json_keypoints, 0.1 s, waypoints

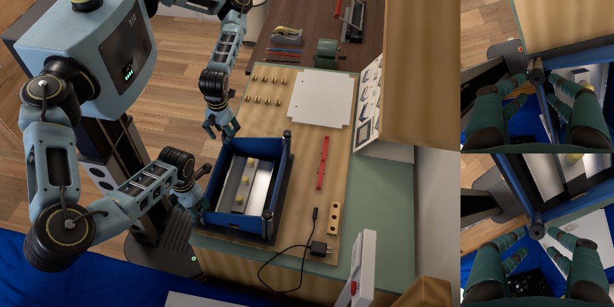R 284 -204 922, 0 0 -100, 89 -46 0, 32, tips 18 -25 131, 19 24 131, -19 24 131, -19 -24 131. L 290 74 923, 0 0 -100, 97 -25 0, 31, tips 19 24 131, 19 -24 131, -19 -24 131, -19 24 131. Base. Camera 588 -615 1793, -23 56 -79, 96 27 -9
{"right": {"points": [284.3, -204.5, 1042.0, 260.9, -192.1, 922.1, 307.5, -216.0, 921.9], "thumb": [18.3, -24.5, 131.1], "index": [18.6, 24.0, 131.2], "middle": [-18.6, 23.8, 131.2], "ring": [-18.6, -23.7, 130.9]}, "left": {"points": [290.1, 73.7, 1042.6, 315.2, 67.5, 922.6, 265.4, 80.3, 922.6], "thumb": [19.1, 24.0, 130.6], "index": [18.6, -23.6, 130.6], "middle": [-18.6, -23.7, 131.0], "ring": [-18.6, 23.6, 130.7]}, "base": [0.0, 0.0, 0.000]}

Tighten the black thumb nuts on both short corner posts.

{"right": {"points": [300.0, -205.3, 1042.2, 275.6, -214.6, 922.2, 324.2, -195.5, 922.2], "thumb": [18.3, -24.9, 131.1], "index": [18.6, 23.7, 131.1], "middle": [-18.6, 23.9, 131.2], "ring": [-18.6, -24.0, 130.9]}, "left": {"points": [304.1, 76.1, 1042.2, 325.9, 90.2, 922.3, 283.0, 62.2, 922.1], "thumb": [19.2, 23.0, 130.6], "index": [18.6, -22.7, 130.6], "middle": [-18.6, -23.7, 130.8], "ring": [-18.6, 23.6, 130.8]}, "base": [0.9, -0.3, 0.001]}
